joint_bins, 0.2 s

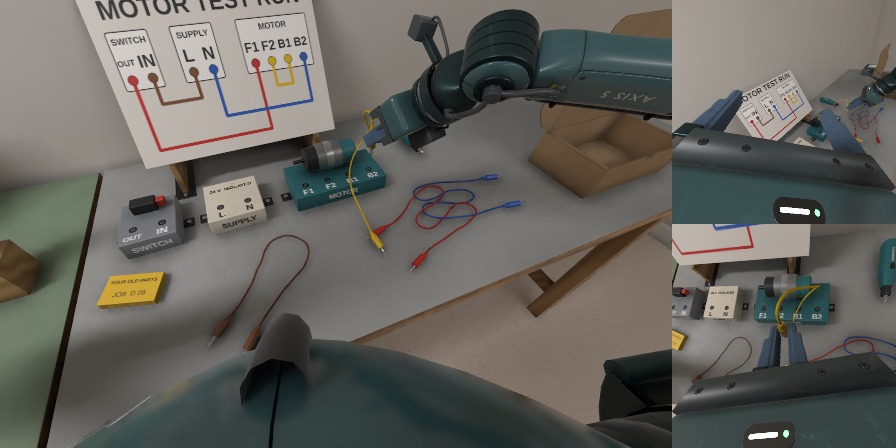R joints 103 56 -96 122 -109 56 46, 502 -136 193, 59 35 -73, 48 -88 -3, 11. L joints 53 52 22 139 -97 88 2, 354 257 460, 87 -49 -7, -47 -77 -43, 110. Torso joints 372. Base. Head -9 49. Camera 107 -11 447, 65 -10 -75, -15 -99 0

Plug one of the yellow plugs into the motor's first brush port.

103 128 121 119 88 106 138 0 128 128 128 128 128 128 128 255 128 128 128 128 128 128
